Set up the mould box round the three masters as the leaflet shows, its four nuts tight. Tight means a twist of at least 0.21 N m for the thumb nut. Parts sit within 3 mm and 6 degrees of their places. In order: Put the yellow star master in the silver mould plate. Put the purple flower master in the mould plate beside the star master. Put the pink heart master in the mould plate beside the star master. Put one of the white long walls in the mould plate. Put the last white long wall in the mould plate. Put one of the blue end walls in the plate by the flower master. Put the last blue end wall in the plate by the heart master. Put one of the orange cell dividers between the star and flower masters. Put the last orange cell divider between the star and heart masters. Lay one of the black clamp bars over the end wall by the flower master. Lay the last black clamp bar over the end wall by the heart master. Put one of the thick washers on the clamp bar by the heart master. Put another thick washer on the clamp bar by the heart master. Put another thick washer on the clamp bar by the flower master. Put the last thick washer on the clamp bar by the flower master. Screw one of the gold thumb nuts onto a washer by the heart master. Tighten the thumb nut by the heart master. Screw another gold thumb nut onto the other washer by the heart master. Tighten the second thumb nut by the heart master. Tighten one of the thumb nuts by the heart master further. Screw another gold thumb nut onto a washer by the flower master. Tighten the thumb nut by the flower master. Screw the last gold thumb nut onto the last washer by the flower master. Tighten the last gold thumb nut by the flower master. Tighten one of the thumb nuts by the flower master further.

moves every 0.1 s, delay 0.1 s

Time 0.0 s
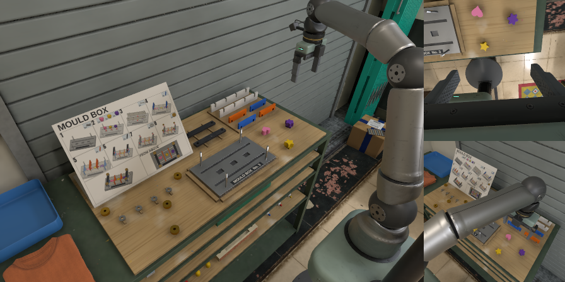C540 R584629489500600500576500565110e617581405

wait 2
R500501500
Re500494499
Re500489499
Re501487499
Re501486499
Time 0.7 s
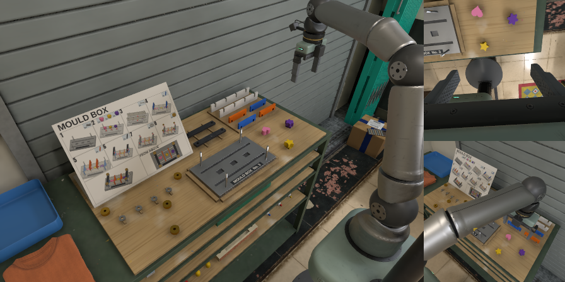C540 R584629489500600500576500565110e617579405

Re500484499
Re500482499
Re500481500
Re500480500
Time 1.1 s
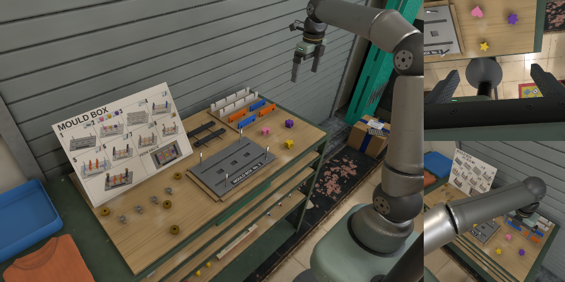C540 R584629489500600500576500565110e617570405

Re500480500
Re500480501
Re500480501
Re499480502
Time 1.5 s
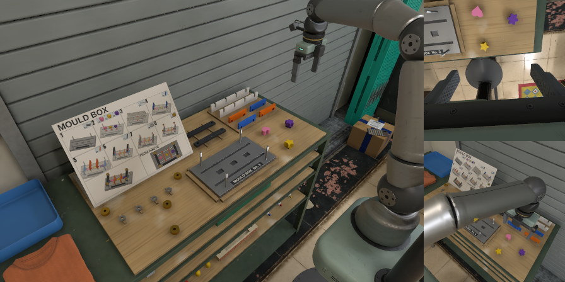C540 R584629489500600500576500565110e617563405

Re499480502
Re499480503
Re499482503
Re499485503
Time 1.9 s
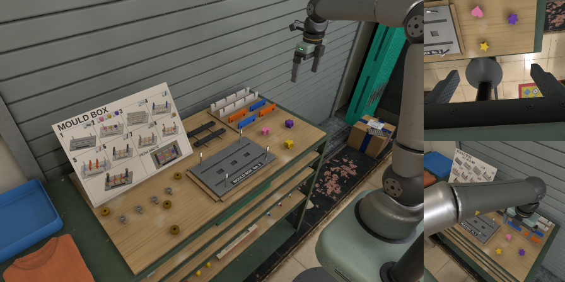C540 R584629489500600500576500565110e616552406

Re499488502
R500499500e499490502
Re499492501
hold
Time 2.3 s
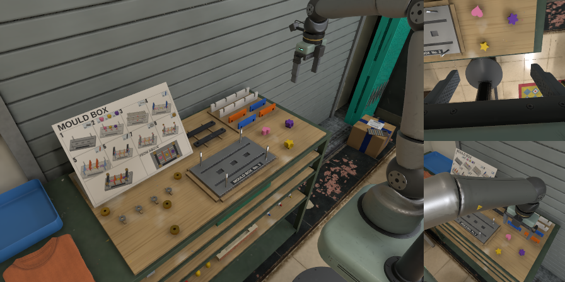C540 R584629489500600500576500565110e616548407

hold
hold
hold
R499508498500500500460
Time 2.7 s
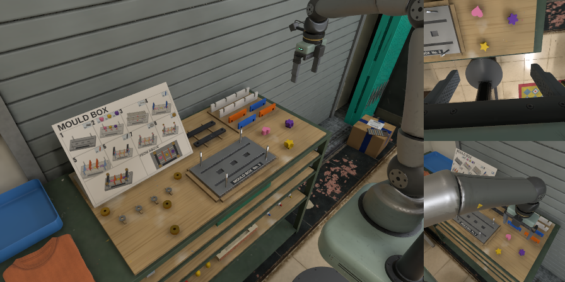C540 R584629489500600500576500565110e616548407

R499519495500501500460
R498533492500502500460
R497544490500502500480
R496552490500502500500
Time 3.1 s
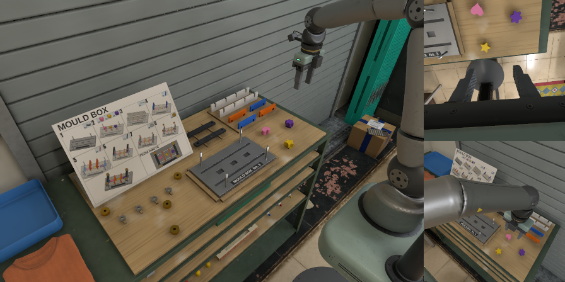C540 R583643486500600500578500563050e614548409

R496555489500503500500
R496556489500504500500
R497555489500504500500
R497555490500503500500
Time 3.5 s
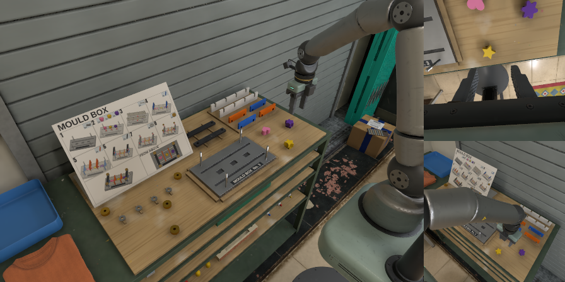C540 R582665482500600500580500559050e611551414

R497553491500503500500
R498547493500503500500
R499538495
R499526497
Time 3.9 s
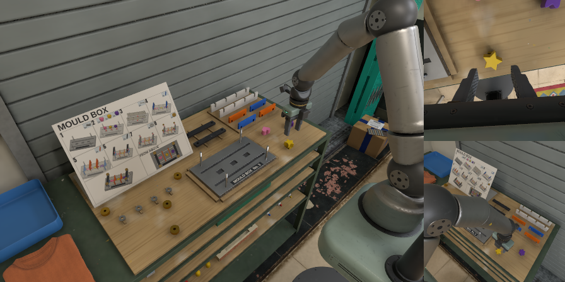C540 R581689478500600500583500556050e604560427

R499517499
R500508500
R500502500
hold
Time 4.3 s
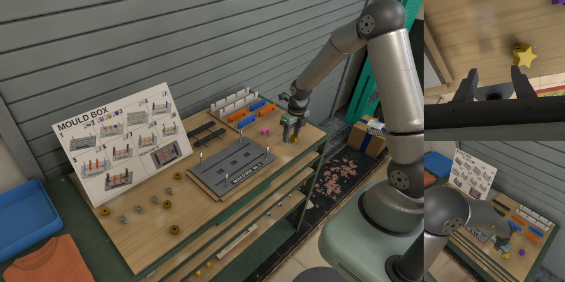C540 R581694478500600500583500556050e602562429

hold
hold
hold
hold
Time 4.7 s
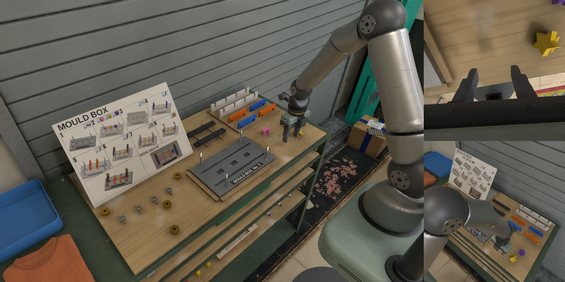C540 R581693478500600500583500556050e602562429

hold
R502496502501505499500
R503492504501511498500
R505492507502519496500
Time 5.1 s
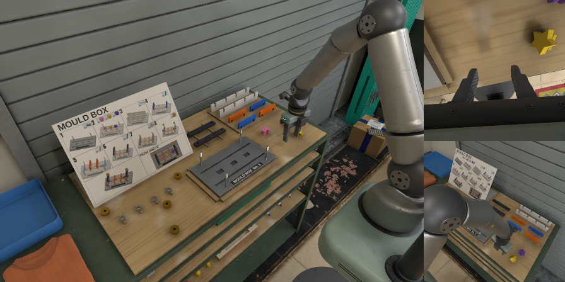C540 R581692479502600501587498549050e601561428

R507493510504526494500
R508494511505531493500
R508495511506533493500
R508496511507533493500
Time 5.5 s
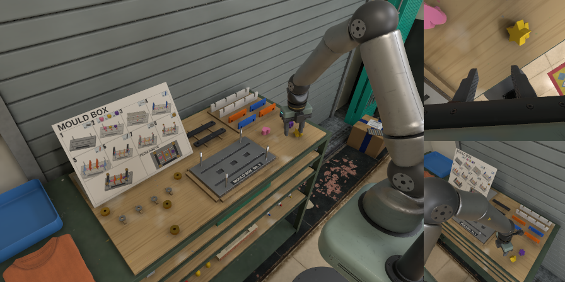C540 R584689483511599504599489512050e595561425

R507496511509533494500
R508497511510533494500
R508498511511533494500
R508498512512533495500
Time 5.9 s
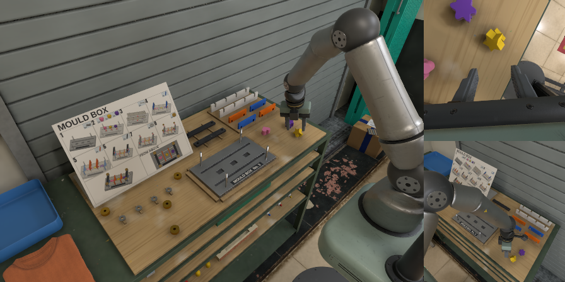C540 R588688488525596509587482454050e582566420

R508498512513532495500
R509499512513532496500
R508501511514530496500
R508502511513526496500
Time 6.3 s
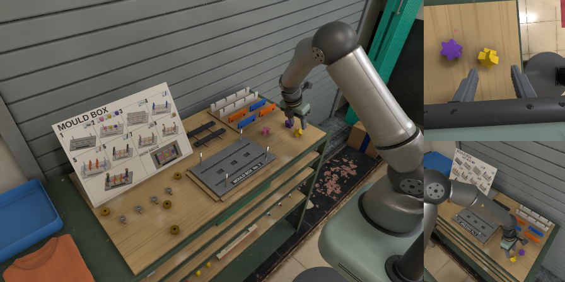C540 R592687493537592513554490416050e570573418

R507502509511521497500
R506504508507513499500
R504506506504506500500
hold
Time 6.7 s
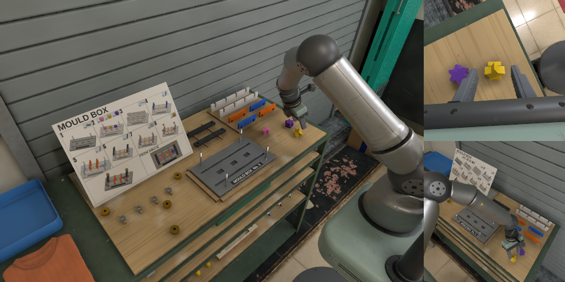C540 R594689497542590515535499406050e565578418

R500501500501501500500
hold
R500501500
hold
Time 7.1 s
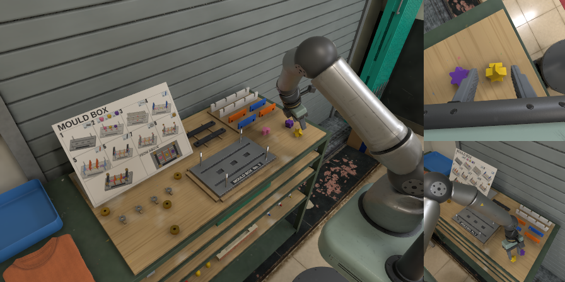C540 R595689497542589515533501406050e564580418

hold
R500506499499500501500
R500512499
R500516500499500501500
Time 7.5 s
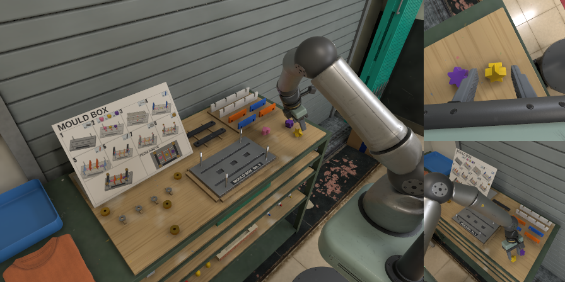C540 R595692497541590514533500406050e564581420

R500517500
R500515500
R499511499500499501500
R500505500
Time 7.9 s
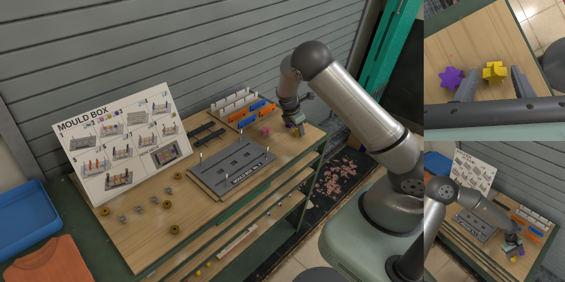C540 R594698497541590514533500406050e563584422

R501501500
hold
R500500500500500500460
R500500500500500500460
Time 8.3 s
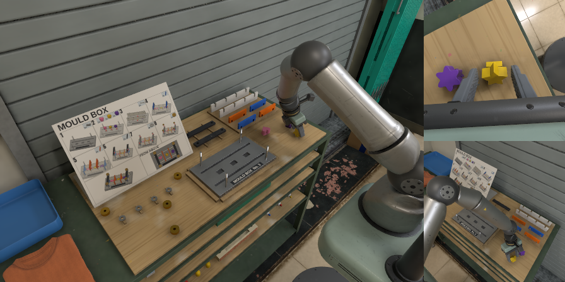C540 R595699497540591514534500406039e563584423

R500500500500500500461
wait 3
R499493499
R496486498499499500500
R486485491495494499500
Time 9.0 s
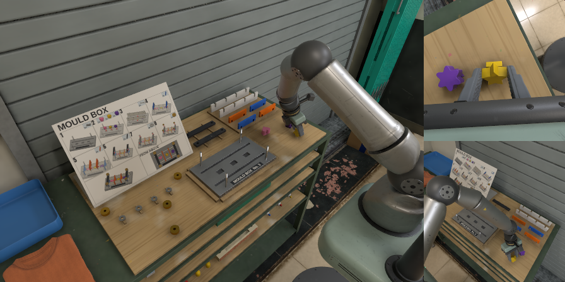C540 R594698497540591514534500406038e563583422

R474488483490486499500
R462490476484478499500
R456491472479473499500
R455493472478471500500
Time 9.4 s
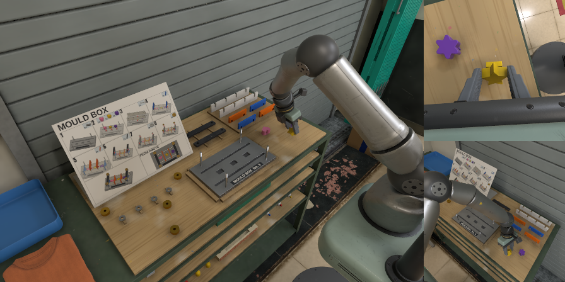C540 R584692490539592509552486416038e565578417

R457494472478470501500
R459495473478469503500
R460495475478470504500
R461496475479470505500
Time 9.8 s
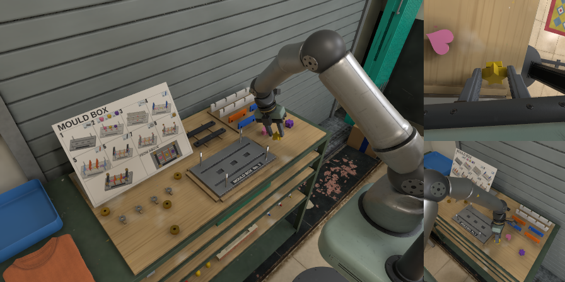C540 R564689477537593495583465457038e567575416

R460498474479470506500
R459499474479470507500
R459499474479470509500
R457500473480470510500
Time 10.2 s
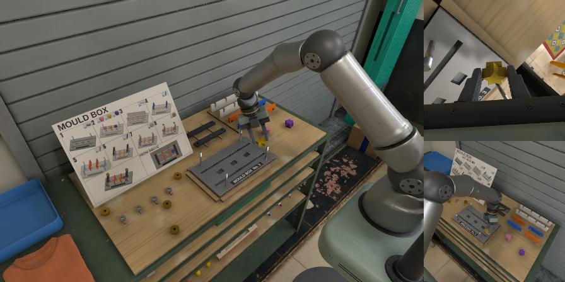C540 R544688464534592480594470517038e568578421

R456502472481471510500
R459505474483476509500
R466507478487481508500
R477510485492488506500
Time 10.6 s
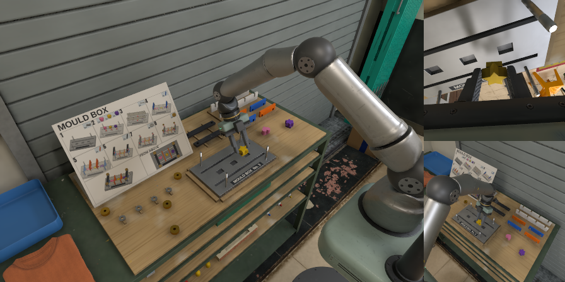C540 R526689453531590468580493559038e564585424

R488510491496494503500
R495506496
R498502499500500501500
hold
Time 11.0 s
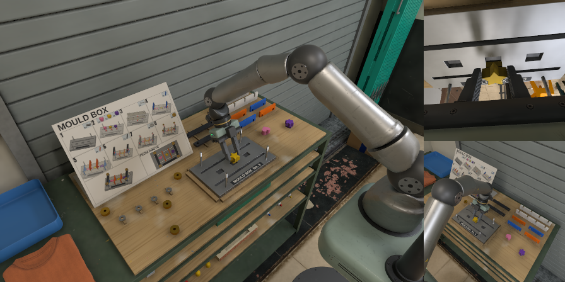C540 R521692449530589466575500566038e562588425

R501500501
hold
hold
R500504500
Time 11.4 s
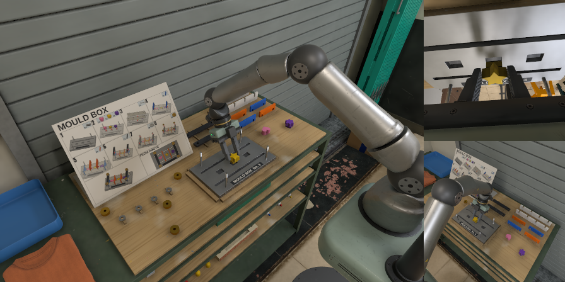C540 R521692449530589466575500566038e562587425

R500508500499499501500
R500510501
R500510501
R500507500
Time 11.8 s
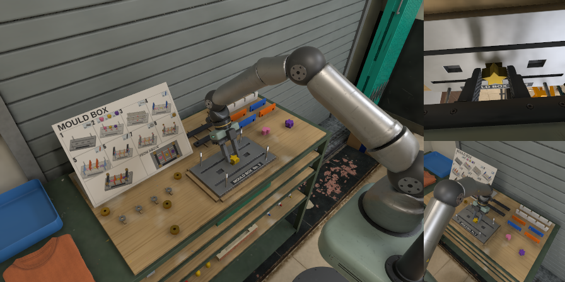C540 R521696450529589465575502566038e562590426

hold
hold
R501501500500500500511
hold
hold
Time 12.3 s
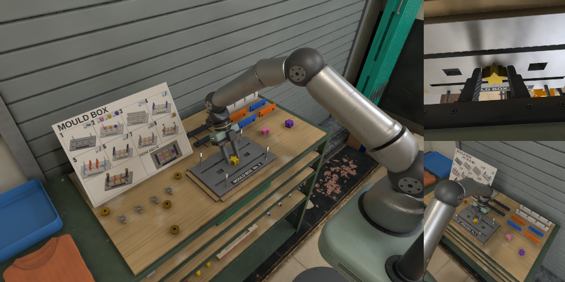C540 R521697450529589465575501566049e562590427

hold
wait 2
R499491500
R500483501
R506484506501501500500
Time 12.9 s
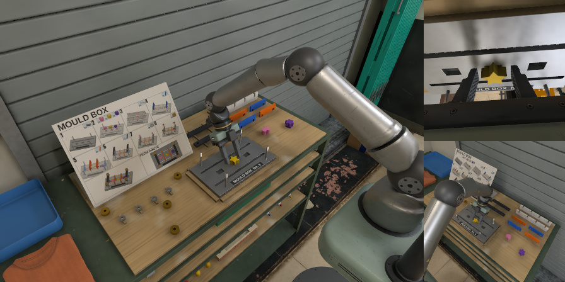C540 R521695450529589465575501566049e562589426

R514489513503503500497
R525492524505507501500
R535494533507510501500
R540497538509512501500
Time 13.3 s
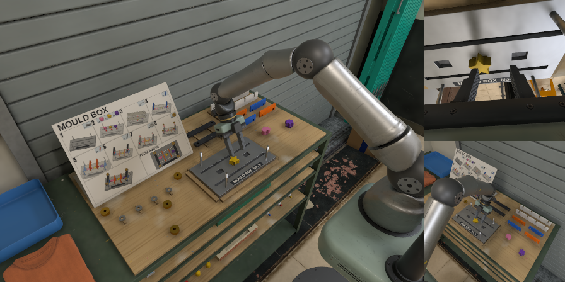C540 R527690455527591468578499562046e567583426

R542498539510514501500
R543499540511515502500
R543500541511516502500
R542501540510517502500
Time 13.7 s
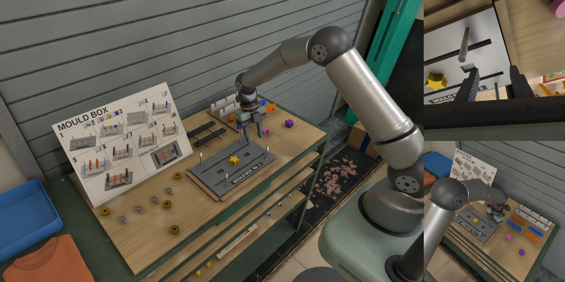C540 R546689473519595477590493544046e576576429

R542501540510517503500
R543502540510517504500
R542502540509516504500
R542503540508515504500
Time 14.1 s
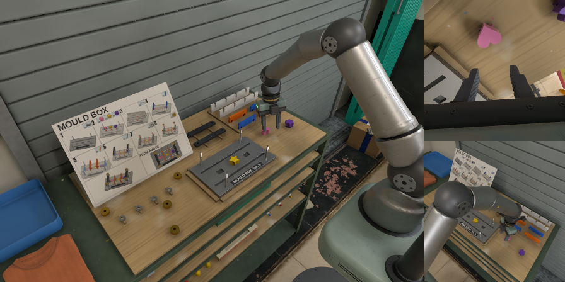C540 R567690493508599489599493514046e588573435

R540504539507514504500
R535505534506511504500
R528506527505509503500
R519506518
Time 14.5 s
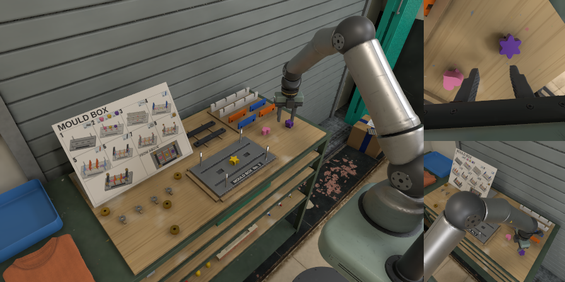C540 R582691507502600497600498496046e595575441

R511506511501502501500
R505504505
hold
hold
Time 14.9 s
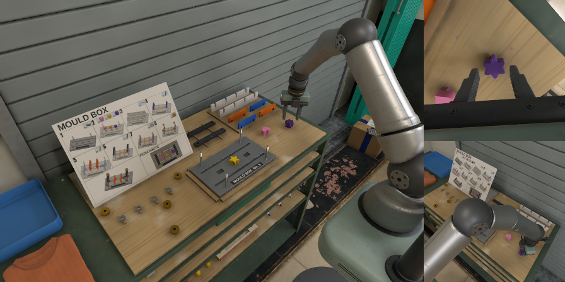C540 R588693513500600500600500491046e598577444

hold
hold
R500508499500501500500
R499515499
R499517499
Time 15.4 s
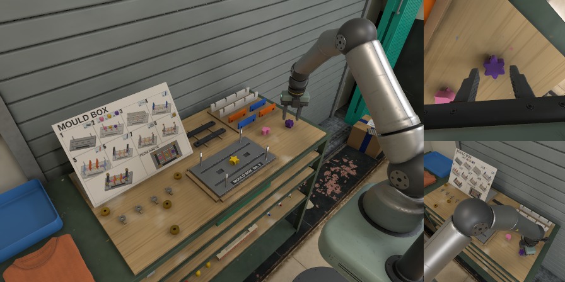C540 R588696513500600500600500490046e597579445

R500513499
R501508500
R500503500
hold
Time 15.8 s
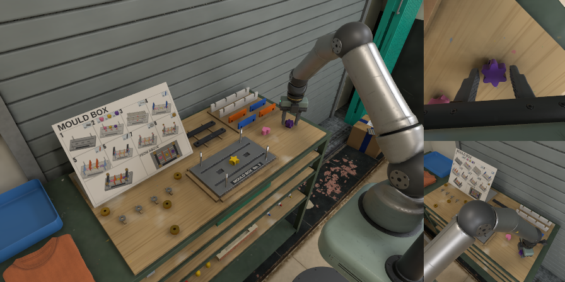C540 R588701513500600500600500490046e597581447

R500499500501500500460
R500500500500500499460
R500500500500500499465
R500500500500500500500
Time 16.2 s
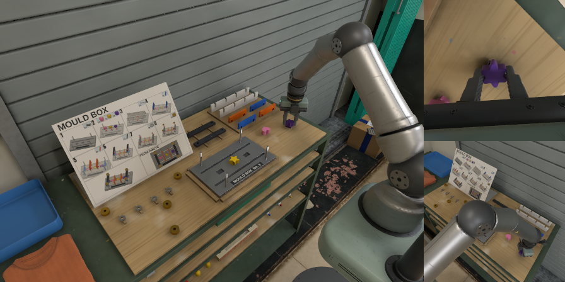C540 R588700513500600500600500490034e597581447

hold
R500500500
hold
hold
R498491499500498500500
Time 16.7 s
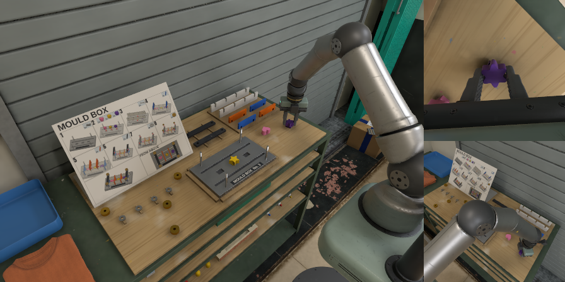C540 R588701513500600500600500490034e597581447

R495482495500495500500
R484478483500488500500
R472479472500481500500
R463484465500475500500
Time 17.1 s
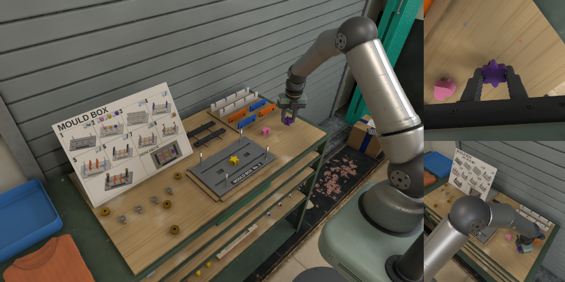C540 R583693507500600500600500504034e597576442

R460490461499470500500
R459494459499468500500
R458496458500467500500
R458499459500467500500
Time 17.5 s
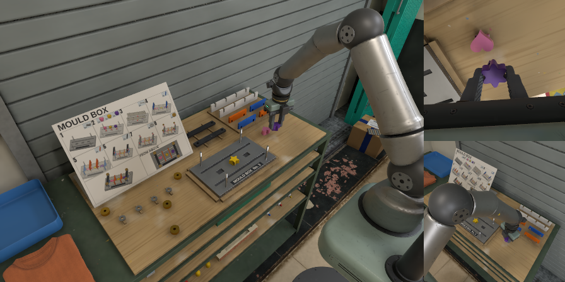C540 R565689490500600500588500548034e593568432

R458501459499467500500
R459502459499468500500
R460503461500471500500
R465506466500477500500
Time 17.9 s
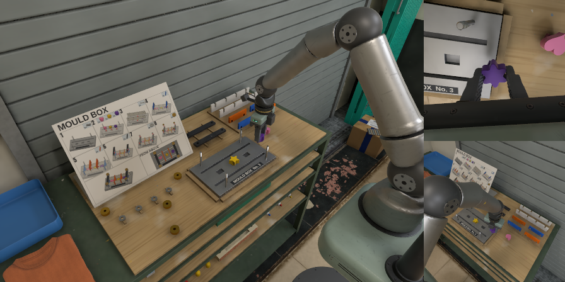C540 R546689472500600500554500584034e588565426

R472507472500483501500
R481507481500489501500
R489507488500495500500
R495504495
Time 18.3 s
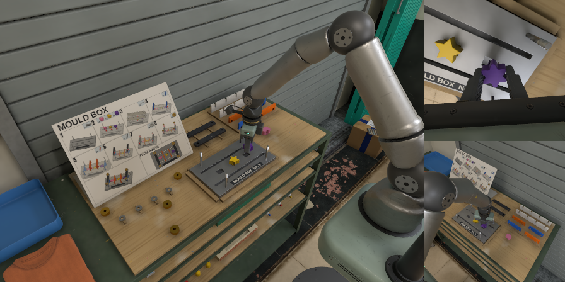C540 R535692461500600500533500594034e583566422

R499501499
hold
hold
R500503500499500500500
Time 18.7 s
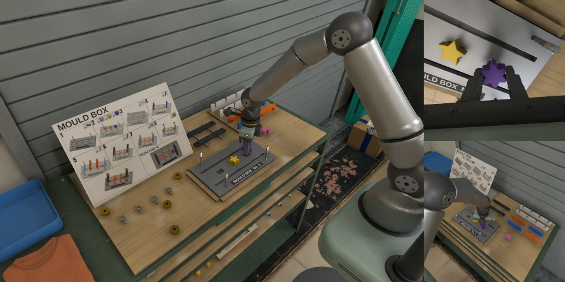C540 R535693460500600500533500595034e582567422

R501505500
R501506500
R501506499
R500508500
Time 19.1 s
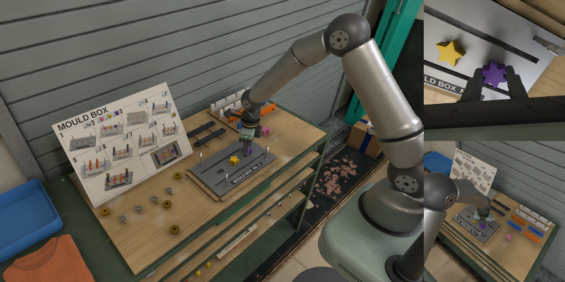C540 R535695460500600499533501595034e581568424

R500508500
R500505500
R500501500
hold
hold
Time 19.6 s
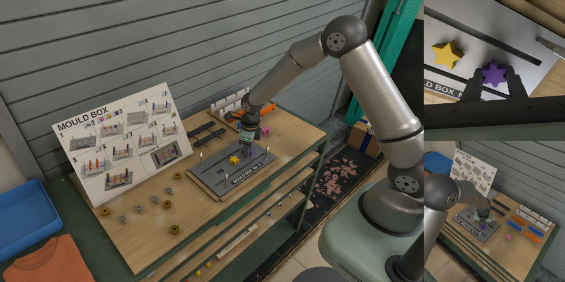C540 R535698460500600499533501595034e580569424

R500501500499500500511
hold
hold
hold
